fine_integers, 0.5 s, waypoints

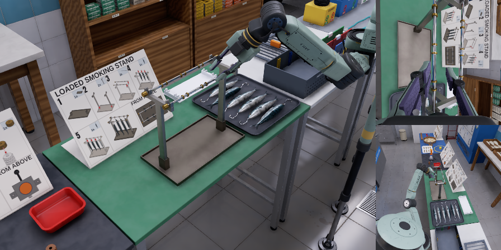R 584 582 334, 60 16 -78, 80 -22 57, 30. Base. Camera 126 1550 947, 41 -68 -61, -87 -50 -2
58447,58191,33394,20804,17607,8572,3022,0,0,0

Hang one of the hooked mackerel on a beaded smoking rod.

59668,47292,36679,22127,18312,6747,4613,0,12,0
